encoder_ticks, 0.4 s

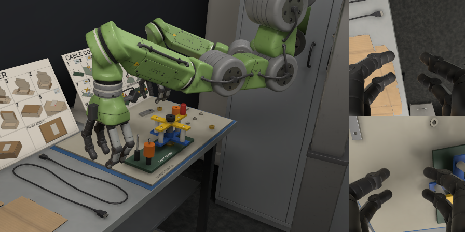R joints -14 1 53 53 129 136 -19, 531 -81 150, 0 0 -100, -95 30 0, 47, tips 18 -31 146, 18 31 147, -18 31 146, -18 -31 146. L joints 56 -7 88 33 118 151 45, 336 565 268, 1 0 -100, -96 28 -1, 35, tips 18 25 147, 18 -25 147, -18 -25 147, -18 25 147. Torso joints 821. Base. Camera -95 1259 737, 34 -85 -41, -91 -40 7
1886,2061,2647,2655,3518,3595,1828,47,18,-31,146,18,31,147,-18,31,146,-18,-31,146,2680,1969,3048,2427,3387,3768,2564,35,18,25,147,18,-25,147,-18,-25,147,-18,25,147,821,0,0,2048

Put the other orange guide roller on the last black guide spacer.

2034,2021,2606,2707,3550,3544,1881,47,18,-32,146,18,31,146,-18,30,147,-18,-32,146,2680,1970,3047,2427,3387,3767,2564,35,18,25,147,18,-25,147,-18,-24,147,-18,24,147,821,0,0,2048
